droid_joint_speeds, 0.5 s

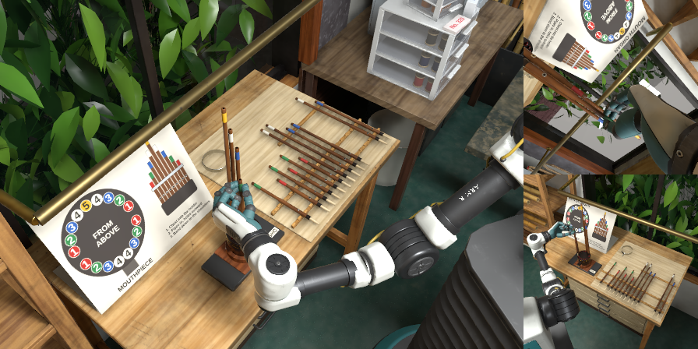R joints 43 -3 57 -92 -82 -12, 557 -374 321, -45 -89 4, 89 -46 -5, 4, tips 14 36 124, 23 56 125, 7 55 125, -10 43 56, -22 42 51. Torso joints 360. Base. Camera 715 261 1136, -20 -62 -76, -95 31 0

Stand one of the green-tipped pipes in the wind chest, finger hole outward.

[-0.02, 0.01, 0.03, 0.01, 0.02, 0.03, 1.00, 0.000, 0.000, 0.000, 0.000, 0.000, 0.000, 0.000, 0.000, 0.000, 0.000, 0.000, 0.000, 0.000, 0.000, 0.000, 0.000, 0.000, 0.000, 0.000]
